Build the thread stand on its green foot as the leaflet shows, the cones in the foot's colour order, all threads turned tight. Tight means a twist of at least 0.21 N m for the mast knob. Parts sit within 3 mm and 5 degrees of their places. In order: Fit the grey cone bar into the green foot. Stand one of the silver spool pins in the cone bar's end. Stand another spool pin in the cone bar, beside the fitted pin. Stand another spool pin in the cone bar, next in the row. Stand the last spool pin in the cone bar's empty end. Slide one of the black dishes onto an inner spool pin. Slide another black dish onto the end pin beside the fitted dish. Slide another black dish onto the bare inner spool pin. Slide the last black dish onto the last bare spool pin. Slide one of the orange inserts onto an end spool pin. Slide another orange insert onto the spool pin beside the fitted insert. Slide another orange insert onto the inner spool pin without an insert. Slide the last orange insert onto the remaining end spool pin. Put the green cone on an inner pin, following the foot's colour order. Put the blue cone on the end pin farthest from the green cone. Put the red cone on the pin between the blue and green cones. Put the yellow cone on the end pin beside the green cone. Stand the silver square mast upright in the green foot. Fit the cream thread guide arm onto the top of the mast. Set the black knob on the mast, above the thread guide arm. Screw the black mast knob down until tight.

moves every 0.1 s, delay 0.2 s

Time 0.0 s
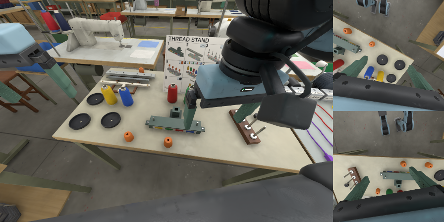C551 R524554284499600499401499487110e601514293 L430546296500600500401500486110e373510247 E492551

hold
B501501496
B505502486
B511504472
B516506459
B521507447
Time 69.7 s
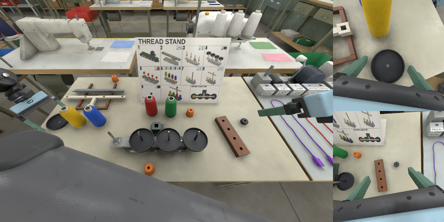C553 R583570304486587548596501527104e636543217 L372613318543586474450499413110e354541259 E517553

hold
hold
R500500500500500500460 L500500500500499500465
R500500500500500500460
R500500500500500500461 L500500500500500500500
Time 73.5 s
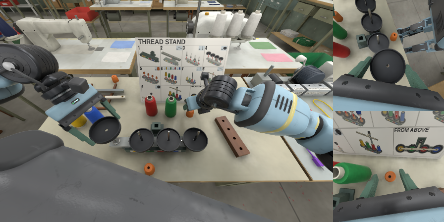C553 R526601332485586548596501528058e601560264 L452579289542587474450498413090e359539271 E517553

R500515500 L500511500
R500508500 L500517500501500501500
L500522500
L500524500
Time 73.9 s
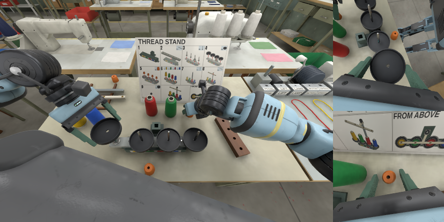C553 R526610332486586548596501527058e600565263 L452583289542587474450498413090e359539270 E517553

L500524500
L500524500
L500523500
L500517500
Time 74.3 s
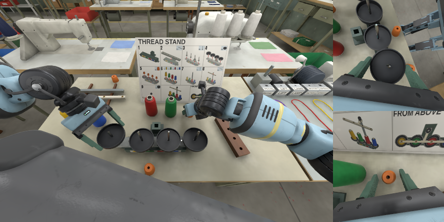C553 R526611332486586548596501527058e600565263 L452593289542587475450498413090e359541271 E517553

L500510500
L499504500
hold
hold
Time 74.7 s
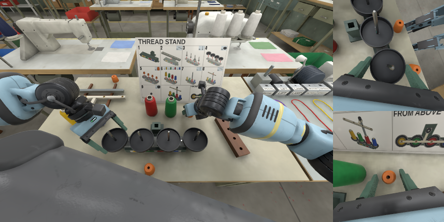C553 R526611332486586548596501527058e600565263 L452600289542587475450498413090e359542271 E517553

hold
R500500500500500500462 L500501500500500500513
hold
hold
hold
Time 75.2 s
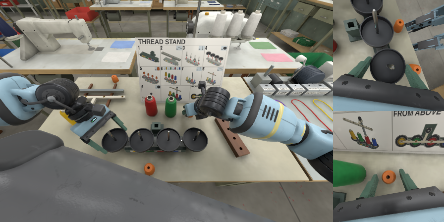C553 R526611332486586548596501527057e600565263 L452601289542587475450499413094e359542271 E517553

hold
hold
R500495499 L499493500500499500500
R500485497 L498482501500496500500
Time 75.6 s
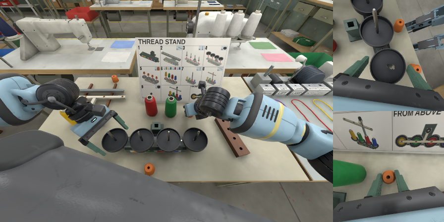C553 R526611332486586548596501527034e600565263 L452601289542587475451499413103e359542271 E517553

R499474489 L486472504500487500500
R499464477 L466465508500474500500e479493444
R498461467e511480498 L450464510500466500500e479498423
R497461462e510479498 L441467510500463500500e487503419
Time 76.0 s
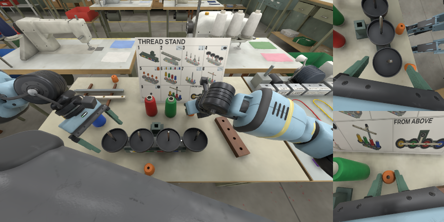C553 R526603328486586549596501527034e601563263 L447592290545587481464499407103e357541265 E517553

R497464460e509481498 L438471512500462500500e495505425
R498467457e507483498 L436473513500461500500e502505435
R498467457e505482499 L434474513500462500500e506503446
R497470456499500500500e502482501 L433477513500462500500e508500457
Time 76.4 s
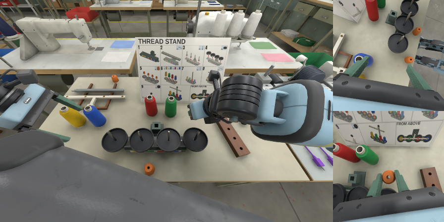C553 R525586311485586549596501527034e606554262 L422577296548587509520499402103e351541232 E517553

R497479462 L441485511500467500500e507500468
R498492475 L460496507500478500500
R499500488 L480503505500488500500
L493503503500495501500
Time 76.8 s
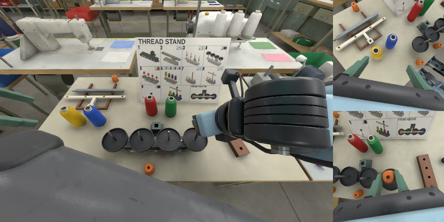C553 R524575295485586548596501527034e608548262 L396569300538587532566499425103e354542213 E517553

R500501499
hold
hold
R499502500
R499505500
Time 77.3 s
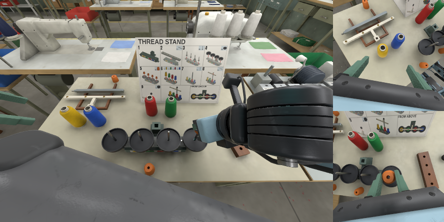C553 R524576292486587548596501527034e608548262 L392570301535587534571499429103e354541210 E517553

R500509500
R500511500
R500516500
R500521500
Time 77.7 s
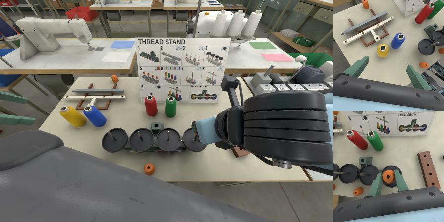C553 R524578292485587548596501527034e608549262 L392570301535587534571499429103e354541210 E517553

R500523500
R500523499
R500523499
R500522500
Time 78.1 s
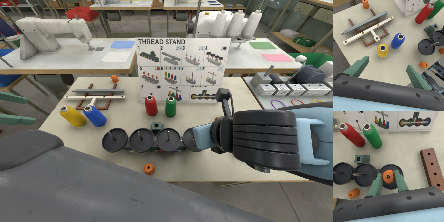C553 R524586292486587548596501527034e608555260 L392570301535587534571499429103e354541210 E517553

R500516500
R500510500
R500505500
hold
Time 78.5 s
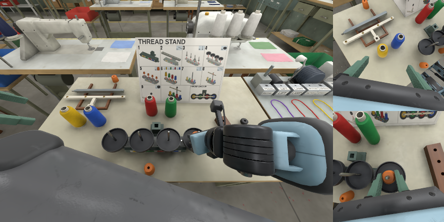C553 R524595292485587548596501527034e608561258 L392570301535587534571499429103e354541210 E517553

hold
R500501500500500500519 L500500500500500500460
L500500500500500500460
L500500500500500500460
hold
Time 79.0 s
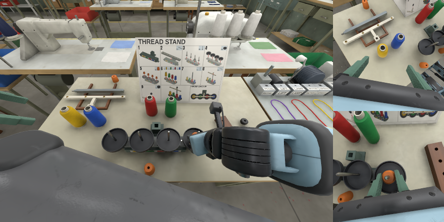C553 R524597292486587548596501527039e608561258 L392570301535587534571499429098e354541210 E517553

hold
hold
R500494500 L505501500500505500500
R500483500e499487505 L514502499499513501500
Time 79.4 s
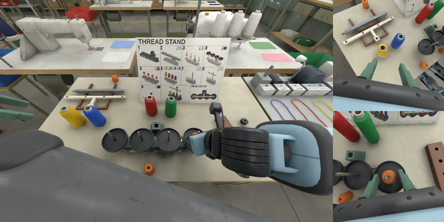C553 R524597292486587548596501527053e608561258 L392570301535587534571499429058e354541210 E517553

R504471501e503478504 L524504498498522502500
R510460502 L532505496498530502500
R519457504 L536505494499535502500
R529460506 L538506493499537503500e494500540
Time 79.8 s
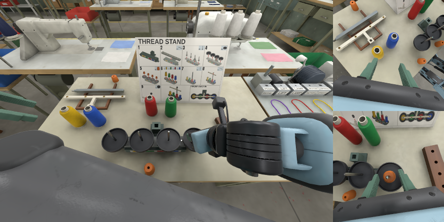C553 R525590292486587548596501527053e609556259 L398571301539588526556499417058e353541215 E517553

R538468507 L537506492499537503500e497501546
R545476509 L536505491500536503500
R549484510 L535504490500536503500
R550490509 L534504489500536503500
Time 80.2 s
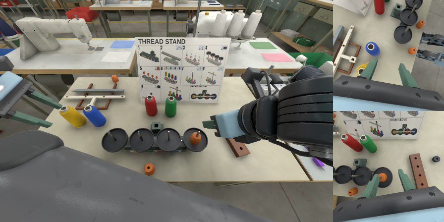C553 R536572295485587548596501527053e618546252 L414573298544590501505499400058e351541232 E517553

R552494510 L534505488501536503500
R552496510e519496460 L533504487502536503500
R552498510 L532504487502537503500
R551501510 L531504486502536502500
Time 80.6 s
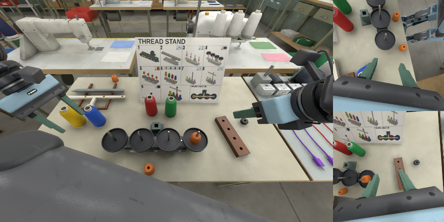C553 R558567299485586548596502527053e630545234 L429575293534592480452499412058e353539254 E517553

R543506508 L531504486502536501500
R527508505 L530503485503536501500e530496550
R513508502 L529503485503535501500e537495549
R504504501 L529503484503535501500e542496548
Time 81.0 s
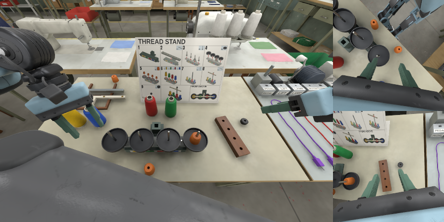C553 R581568304485586548596502527053e635545218 L444577286514594468409499458058e366538283 E517553

L529504484503536500500e545496544
L530503484503536500500e551495542
L530505484503536499500e555497537
L530507485503536499500e556501533
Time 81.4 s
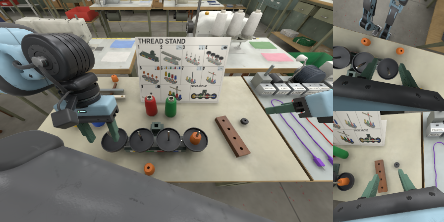C553 R583569304485586549596501527053e636546218 L457579279495595470401499511058e386536303 E517553

L530510485502536498500e559504527
L529513486502536498500e559506521
L527517488502536497500e555509514
L524522489502536497500e548513510
